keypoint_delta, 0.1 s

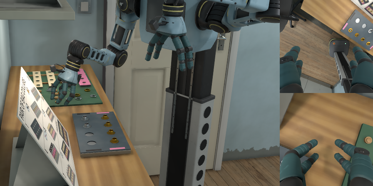R -300 566 1444, -33 91 -26, -60 1 80, 37, tips 19 -27 131, 19 26 131, -19 27 131, -19 -27 131. L 100 284 1084, 0 100 0, -72 0 69, 112, tips 19 66 131, 19 -66 131, -19 -66 131, -19 66 131. Base. Camera 1494, 2 34 94, 100 -5 0

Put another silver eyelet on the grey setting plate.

R451500559483501508495500526t500500500i500500500m500500500r500500500 L500500500500500500500500500 B500500500
